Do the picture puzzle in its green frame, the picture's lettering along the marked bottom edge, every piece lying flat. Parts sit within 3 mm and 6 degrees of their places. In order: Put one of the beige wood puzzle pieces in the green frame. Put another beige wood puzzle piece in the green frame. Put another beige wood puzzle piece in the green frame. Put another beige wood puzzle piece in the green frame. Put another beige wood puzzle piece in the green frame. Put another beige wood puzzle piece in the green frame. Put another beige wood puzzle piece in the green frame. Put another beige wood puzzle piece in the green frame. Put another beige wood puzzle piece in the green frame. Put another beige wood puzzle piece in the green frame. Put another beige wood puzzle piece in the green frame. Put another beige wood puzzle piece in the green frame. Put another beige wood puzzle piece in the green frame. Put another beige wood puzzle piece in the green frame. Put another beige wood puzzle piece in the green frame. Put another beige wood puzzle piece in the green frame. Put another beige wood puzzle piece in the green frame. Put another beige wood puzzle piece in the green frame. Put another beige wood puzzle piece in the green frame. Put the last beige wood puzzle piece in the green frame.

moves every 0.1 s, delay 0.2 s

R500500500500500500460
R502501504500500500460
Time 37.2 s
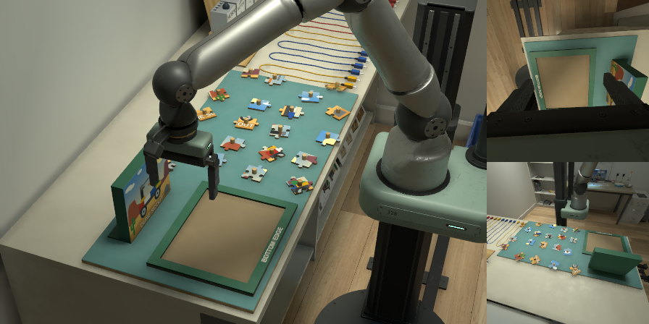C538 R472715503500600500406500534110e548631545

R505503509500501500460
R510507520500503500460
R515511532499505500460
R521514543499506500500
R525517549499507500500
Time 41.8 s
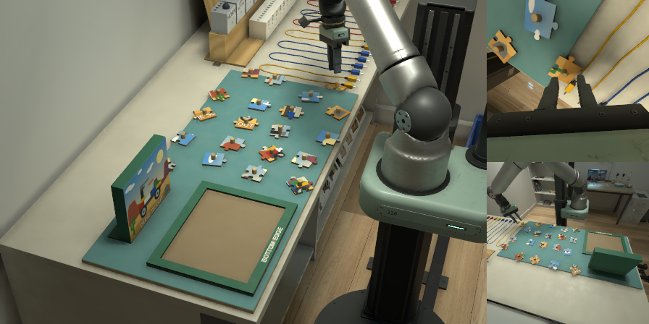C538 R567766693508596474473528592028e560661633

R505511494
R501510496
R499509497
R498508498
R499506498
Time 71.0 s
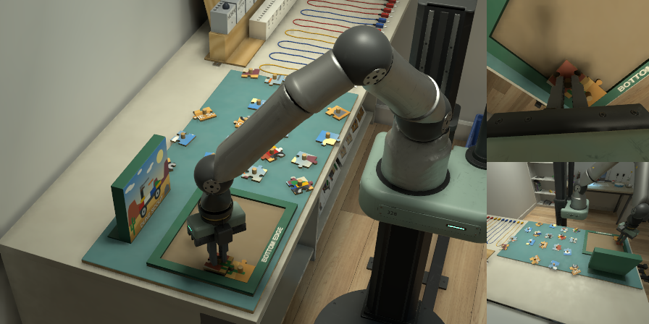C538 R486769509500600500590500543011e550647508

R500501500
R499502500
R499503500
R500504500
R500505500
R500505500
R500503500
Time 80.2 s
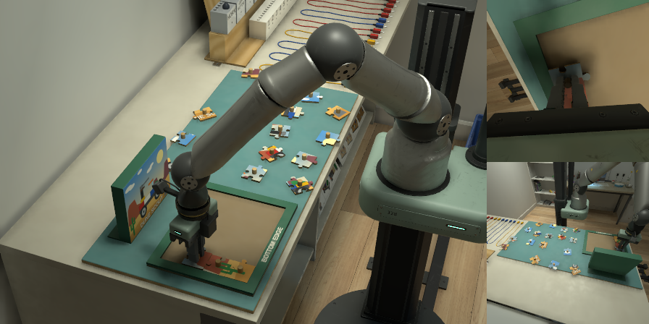C538 R474772513500600499551501586011e539650516

hold
R500501500500500500517
hold
hold
hold
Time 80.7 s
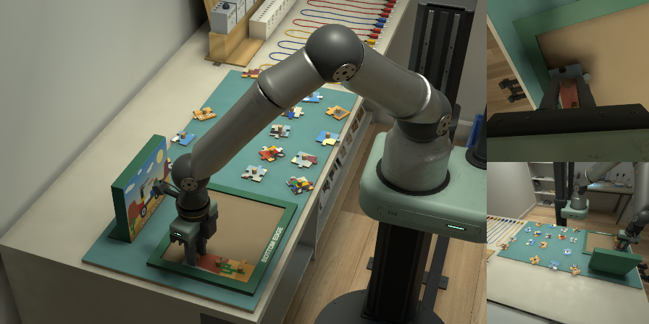C538 R474772513500600499551501586028e539650516

R500496500
R500489500
R500484504500501500500
R501483510500502500500
R502486520500504500500
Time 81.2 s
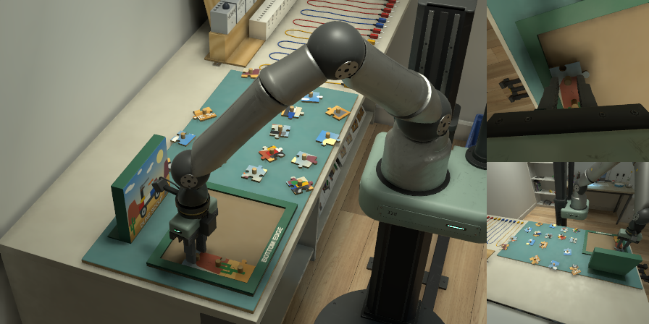C538 R474768514500600499551501586028e541648517

R502491532500506500500
R502495544500508500500
R503498552500509500500
R505500556500510500500
R505500557500511499500
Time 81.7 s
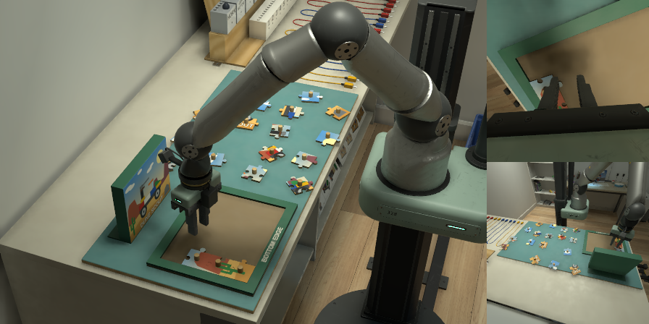C538 R476763534499600499562501579028e541642526

R504500557500511499500
R504500557501510500500
R505500557501510500500
R505500557500510500500
R504500557500510500500
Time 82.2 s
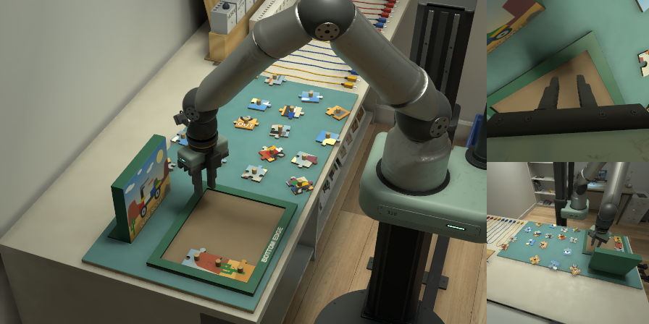C538 R478763566500600500577500564028e536641539

R504500556501511500500
R504500553501510500500
R504501547500508500500
R503503537500507500500
R501506524500505500500
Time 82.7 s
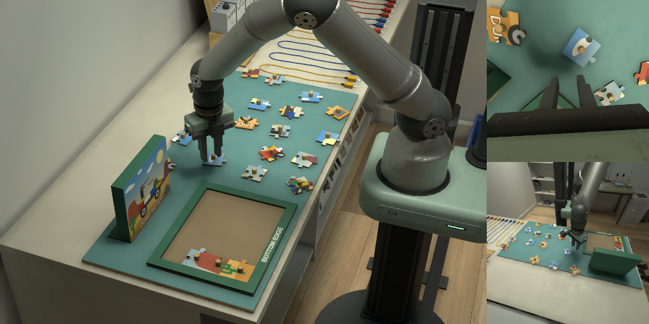C538 R480764596500600500587500549028e530643553

R500508512
R500511505
R501510501
hold
hold
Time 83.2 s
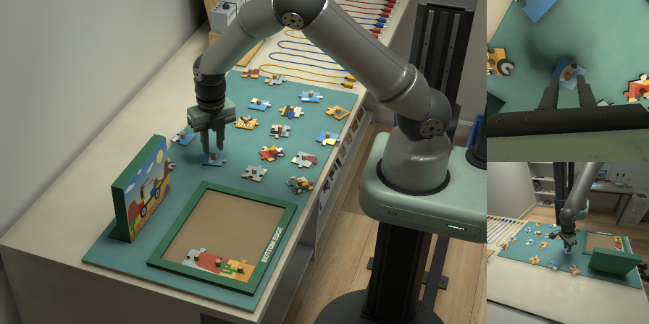C538 R480768603500600500589500545028e527646558

hold
hold
R499506500
R499511500
R500512500
R500509500
